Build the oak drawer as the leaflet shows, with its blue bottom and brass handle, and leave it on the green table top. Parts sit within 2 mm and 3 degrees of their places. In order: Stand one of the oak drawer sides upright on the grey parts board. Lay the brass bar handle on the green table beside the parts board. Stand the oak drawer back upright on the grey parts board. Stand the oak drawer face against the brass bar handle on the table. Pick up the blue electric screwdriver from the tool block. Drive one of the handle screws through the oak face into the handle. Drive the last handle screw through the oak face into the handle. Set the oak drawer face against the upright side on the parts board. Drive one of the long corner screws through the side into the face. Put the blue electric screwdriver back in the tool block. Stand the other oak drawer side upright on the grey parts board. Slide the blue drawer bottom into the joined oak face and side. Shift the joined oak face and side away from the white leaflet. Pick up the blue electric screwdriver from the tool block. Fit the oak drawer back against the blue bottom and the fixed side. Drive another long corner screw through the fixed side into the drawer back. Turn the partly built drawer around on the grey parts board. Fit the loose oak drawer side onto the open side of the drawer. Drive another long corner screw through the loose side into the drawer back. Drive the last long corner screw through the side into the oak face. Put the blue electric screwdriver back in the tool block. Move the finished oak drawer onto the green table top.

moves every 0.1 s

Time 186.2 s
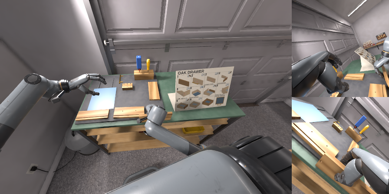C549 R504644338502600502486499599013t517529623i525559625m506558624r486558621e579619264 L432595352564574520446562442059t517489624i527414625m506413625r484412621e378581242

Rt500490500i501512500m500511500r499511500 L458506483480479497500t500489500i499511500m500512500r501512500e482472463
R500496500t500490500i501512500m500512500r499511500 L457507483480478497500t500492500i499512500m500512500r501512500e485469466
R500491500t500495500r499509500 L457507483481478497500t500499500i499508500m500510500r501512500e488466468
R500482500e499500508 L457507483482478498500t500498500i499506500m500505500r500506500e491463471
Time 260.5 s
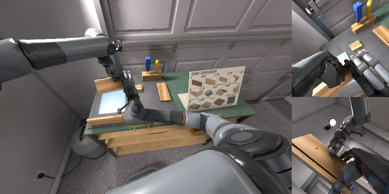C549 R464599371470543585485410540096t516489622i529603624m506604625r482604621e571604305 L448594371515590458524456413011t517465623i525437624m506438624r486439621e410528287

B516500494
L500499501 B531500488
B542499483
B546499480
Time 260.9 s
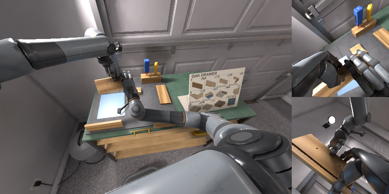C548 R464599372470542586486409540096t517490622i529603624m506604625r482604621e570604309 L448593371515590459524457413011t517465623i525437624m506438624r486439621e409528292

B542499483
B532500489
L502495494 B515500495
hold
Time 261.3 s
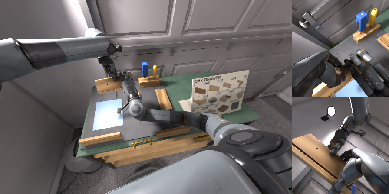C549 R465600370470544585485410541096t517490622i529603624m506604625r482604621e571604303 L448595370515589457524455414011t517465623i525437624m506438624r486439620e410527284

hold
hold
hold
hold
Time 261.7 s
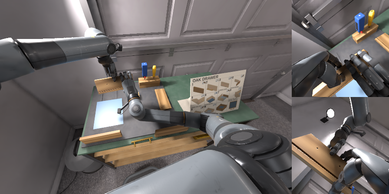C548 R464599372470542586486409540096t517490622i529603624m506604625r482604621e570604307 L448593371514590459524457413011t517465623i525437624m506438624r486439620e409528289

hold
hold
hold
hold
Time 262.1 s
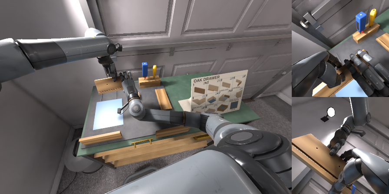C549 R464599371470543585485410540096t517490622i529603624m506604625r482604621e571604305 L448594371515590458524456413011t517465623i525437624m506438624r486439620e410528287

R502498496
R503497495 L499501502
R505494493498500500500 L496501501501501501500
R507492492497500499500t500504501i499495501m500497500r500498500 L491499499504502502500
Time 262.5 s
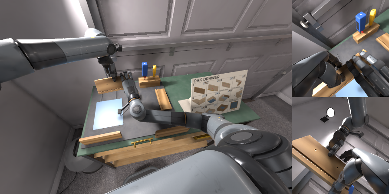C549 R466598369470544585485410541096t517490622i529603624m506604625r482604621e572604304 L448594371514590459523456413011t517465623i525437624m506438624r486439621e409527286

R510490499494501498500t500509501i499489501m500492500r501492500 L482499497508505503500
R513491510490501497500t500512501i499486500m500488500r501488500 L473501496512508504500
R514493523486501495500i499490500m500488500r501489500 L467504492515511505500
R513494532483502495500i500497500m500495500r500495500e504485513 L469503487517514504500
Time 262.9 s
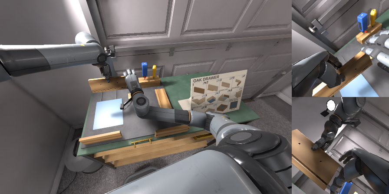C549 R471595373473557578482418554073t517501625i527589625m506592625r483592621e575602305 L437595370504596473515473405011t517465623i525437624m506438624r486439620e399526279

R514494536483502495500i500499500m500496500r500496500e502482517 L481500481517518502500
R515494535483502495500t500502498i500499500e501480518 L496496476515519500500
R516494536483502495500t500506501i499492500m500495500 L508494476512517499500
R516494537483502494500t500500499i500499500m500499500 L514493481508513498500e487497480
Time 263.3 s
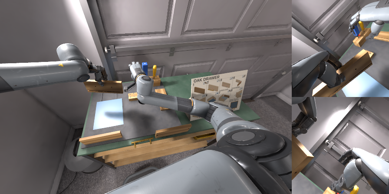C549 R477594388480576561478436573065t517505624i527587625m506588625r484589621e576594313 L434595362499600496490495401011t517465623i525438624m506438624r486439620e386526264

R516495537482502494500t500506500i500497500m500498500 L512495489504509498500
R516495539482502495500t500499499i500504500m500502500 L506497496502505499500
R516495540481502495500
R515495540481502494500t500497500
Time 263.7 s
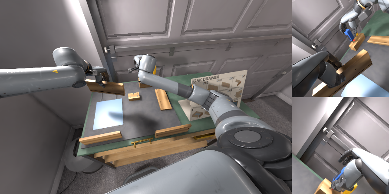C549 R484593404488591539475460588064t517507624i527587625m506588625r484588621e572584321 L437594359500600500481500402011t517465623i525438624m506438624r486439620e383525261

R516495540481502494500 Li498527487r500505498
R516495539482501495500
R515497536483501495500
R513499531485502496500
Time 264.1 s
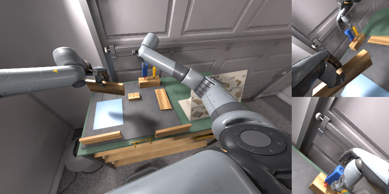C549 R490592419496599512474487596066t517505624i527588625m506588625r484588621e561572329 L437594359500600500482500402011t517465623i525438624m506438624r486439620e384525261

R509503523489502497500
R506506515493501497500
R504507508
R502506503 L501499499
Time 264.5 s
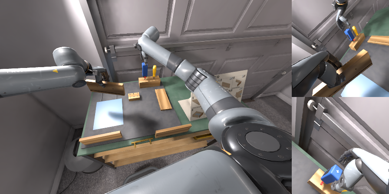C549 R493593426500600500475500597066t517505624i527588625m506588625r484588621e553566332 L437594359500600500482500402011t517465623i525438624m506438624r486439620e384525261

hold
R501502499500500500500
hold
R500500500
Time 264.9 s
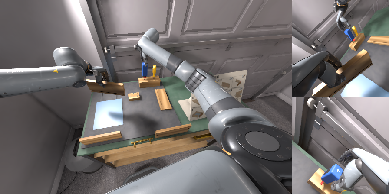C549 R494595427500600500475500597066t517505624i527588625m506588625r484588621e553567332 L437594359500600500482500402011t517465623i525438624m506438624r486439620e384525261

hold
R500499499500501500500
R500501499500504500500
R499503499500507500500
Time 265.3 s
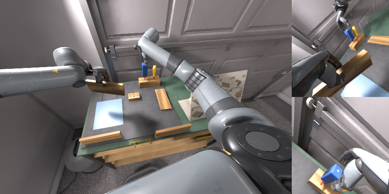C549 R493595427500600500477500597066t517505624i527588625m506588625r484588621e552567332 L437594359500600500482500402011t517465623i525438624m506438624r486439620e384525261

R497509499500510500500
R497515499501512500500
R497522499501511500500e496507499
R499527499500509500500
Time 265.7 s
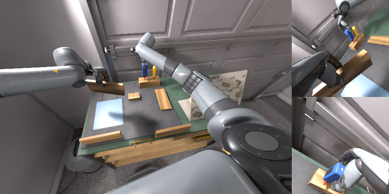C549 R492601426500600500493500600066t517505624i527588625m506588625r484588621e550569332 L437594359500600500482500402011t517465623i525438624m506438624r486439620e384525261

R500529499
R500528499
R500521500
R500513500
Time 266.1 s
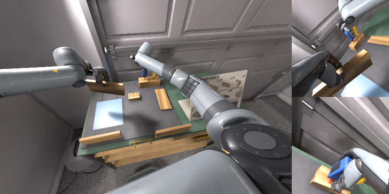C549 R492613426500600500497500600066t517505624i527588625m506588625r484588621e549574330 L437594359500600500482500402011t517465623i525438624m506438624r486439620e384525261

R500506499
hold
hold
hold
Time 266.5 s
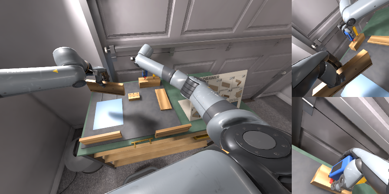C549 R492614426500600500497500600066t517505624i527588625m506588625r484588621e549574330 L437594359500600500482500402011t517465623i525438624m506438624r486439620e384525261

R500500500
R500502500
R500504499
R500505499
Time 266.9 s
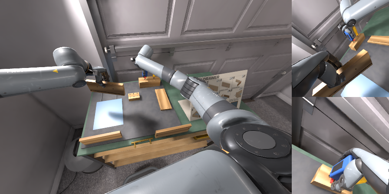C549 R492616426500600500497500600066t517505624i527588625m506588625r484588621e549575330 L437594359500600500482500402011t517465623i525438624m506438624r486439620e384525261

R500505500
R500506500
R501506499
R501506499
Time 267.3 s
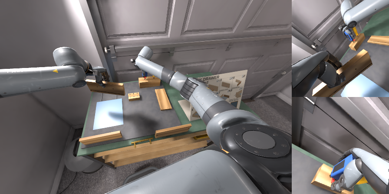C549 R492617426500600500497500600066t517505624i527588625m506588625r484588621e549576330 L437594359500600500482500402011t517465623i525438624m506438624r486439620e384525261

R501499500
hold
hold
hold
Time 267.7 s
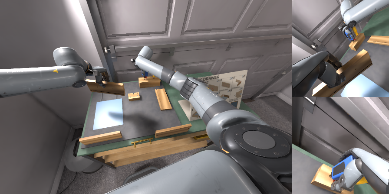C549 R492617426500600500497500600066t517505624i527588625m506588625r484588621e548575330 L437594358500600500482500402011t517465623i525438624m506438624r486439620e384525261

hold
hold
Rt500504500i500497500r500496500
Rt500505500i500496500r500495500
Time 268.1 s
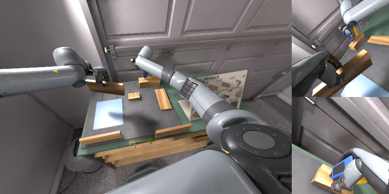C549 R492617427500600500497500600064t517507624i527587625m506588625r484586621e548575330 L437594359500600500482500402011t517465623i525438624m506438624r486439620e384525261

Ri500496500r500495500
Rt500504500i500496500r500495500
Rt500504500i500496500r500495500
Rt500504500i500495500r500495500
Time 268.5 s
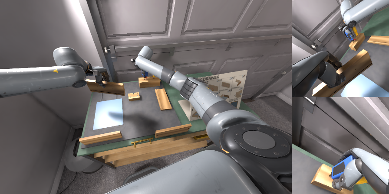C549 R492617427500600500497500600056t517512624i527582625m506588625r484580621e548575330 L437594359500600500482500402011t517465623i525438624m506438624r486439620e384525261

Rt500504500i500495500r500495500
Rt500504500i500495500r500495500
Ri499495500r500495500
Rt500503500i499495500r500495500
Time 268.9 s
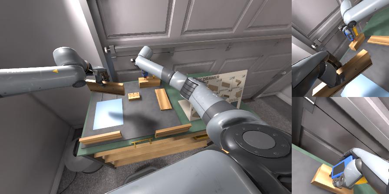C549 R492617427500600500497500600050t517516624i526576625m506588625r485575621e548575330 L437594359500600500482500402011t517465623i525438624m506438624r486439620e384525261

Rt500503500i499494500r500495500
Rt500504500i500499500r500495500
Rt500499500i500498500r500498500 Lt508459476r500504499
Rt501514498i499490498m500495500r500504500
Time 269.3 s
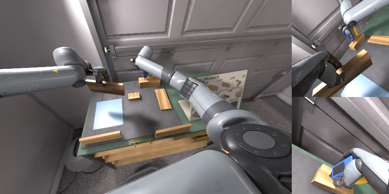C549 R492617427500600500497500600048t517517624i526574625m506588625r485569621e548575330 L437594359500600500482500402011t517465623i525438624m506438624r486438621e384525261

Rt503532491i498480495m500490499
Rt505547480i498471490m500485497
Ri498471489
Rt506547479i497467488m500486497r500498500
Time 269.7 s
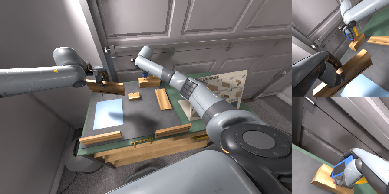C549 R492617426500600500497500600040t516521623i526573625m506583624r485574621e548575330 L437594359500600500482500402011t517465623i525437624m506438624r486439621e384525261

Rr500497500
hold
R501500500
Rt505533489i498479494m500491499
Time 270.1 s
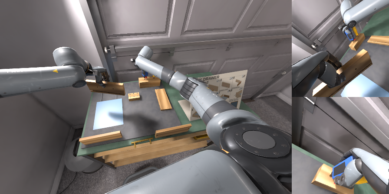C549 R492617426500600499497501600040t515521623i526572625m506583624r485572621e548575330 L437594359500600500482500402011t517465623i525437624m506438624r486439621e384525261

Rt501508499i500495499m500498500r500501500
Rt500499500i500501500m500501500
Rt500499500i500501500m500501500r500502500
Rt500499500i500502500m500502500r500503500
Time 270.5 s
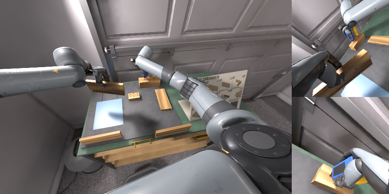C549 R492617426500600500497500600045t515518624i526574625m506585624r485573621e548575330 L437594359500600500482500402011t517465623i525437624m506438624r486439621e384525261

Rt500499500i500502500m500503500r500503500
Rt501493499i501507500m500507500r499508500
Rt501485499i501511500m500514500r499511500
Rt501489500m500514500
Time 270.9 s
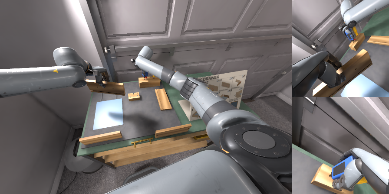C549 R492617426500600500497500600065t516508623i527583625m506596625r484583621e548576330 L437594359500600500482500402011t517465623i525437624m506438624r486439621e384525261

Rt501495500m500511499
Rm500501500
Rt501502500m500497500
Rm500495501
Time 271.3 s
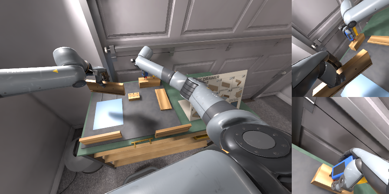C549 R492617426500600500497500600069t517507623i527586625m506599624r484586621e548576330 L437594359500600500482500402011t517465623i525437624m506438624r486439621e384525261

Rm500497500
hold
R500500500500499500500
R501500500500496500500
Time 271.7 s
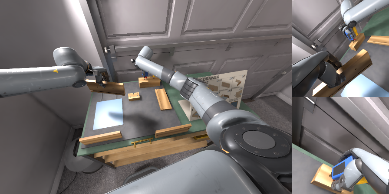C549 R492617427500600500496500600068t517507623i527586625m506597624r484586621e548576330 L437594359500600500482500402011t517465623i525437624m506438624r486439621e384525261

R501500500500489500500
R501500499500483500500
R502500499500480500500m500499500
R502500500500480500500m500497500
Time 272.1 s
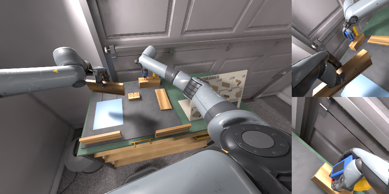C549 R493617426500600500471500596067t517507623i527586625m506597624r484586621e552575330 L437594359500600500482500402011t517465623i525437624m506438624r486439621e384525261

R502500500500483500500m500496500
R501500500500488501500m500495500
Rm500495500
R500500500499499500500m500495500
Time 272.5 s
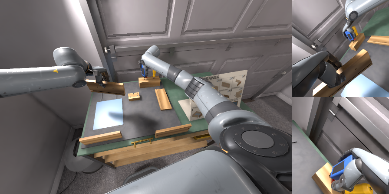C549 R493617427500600501458499591065t517507623i527586625m506591624r484586621e554575330 L437594359500600500482500402011t517465623i525437624m506438624r486439621e384525261

Rm500496500
R500500500500500500500m500496500
Rt500505500i500497499m500497500r500496500
Rt500506500i500496500m500495500r500495500
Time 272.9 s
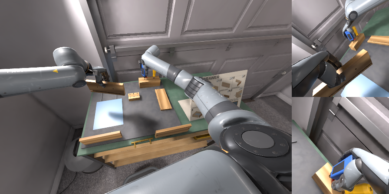C549 R493617427500600500458500591061t517508623i527585625m506586624r484585621e554575330 L437594359500600500482500402011t517465623i525437624m506438624r486439621e384525261

Rt499500500i500495500m500495500
Rt500498500i499495500m500495500r500495500
Ri500495500m500495500r500495500
Ri500495500m500495500r500495500
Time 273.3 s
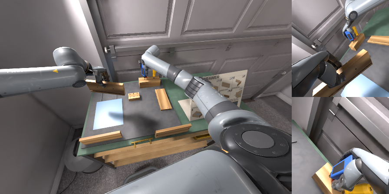C549 R493617427500600500458500591054t517509623i526578625m506580624r485578621e554575330 L437594359500600500482500402011t517465623i525437624m506438624r486439621e384525261

Ri500495500m500495500r500495500
Ri500495500m500501500r500494500
Ri500495500r501494500
R501500499t500504500i500499500m500499500r500497500
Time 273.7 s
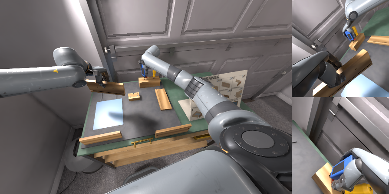C549 R493617427500600501458499591052t517509623i526574625m506580625r485571621e554575330 L437594359500600500482500402011t517465623i525437624m506438624r486439621e384525261

Rt501524498i499489498m500492499
Rt503541490i498479494m500487497 Lt507459476i498528486r500505499
Rt504546484i498472490m500483495
Rt504538486i498471490m500483495
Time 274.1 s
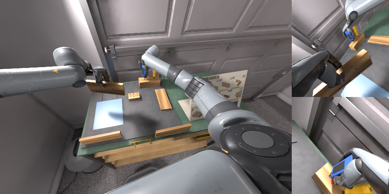C549 R493617427500600501458499591037t517522623i526573624m506578624r485571621e554575329 L437594359500600500482500402011t517466623i525438624m506438624r486439621e384525261

Rt505540484i497467488m500478494r500496500
Rt505538485i497468489m500479494r500495500
Rt506541483i497467488m500478494
R501499499t506542482
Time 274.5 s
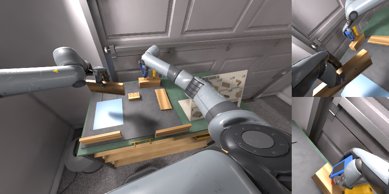C549 R493617427499600501458499591037t516522623i526572625m506577625r486567622e554575329 L437594359500600500482500402011t517466623i525438624m506438624r486439621e384525261

R501496499
R501491499r500499499
R501481499
R500472499
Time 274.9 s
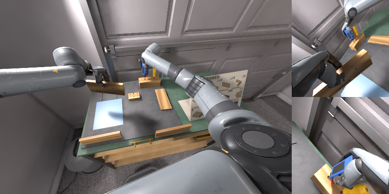C549 R493613426500600500458500591037t516521623i526572625m506577625r486567621e554574329 L437594358500600500482500402011t517466623i525438624m506438624r486439621e384525260

R499465497
R496463494
R491465485499499499500
R485472473499498499500e510493500
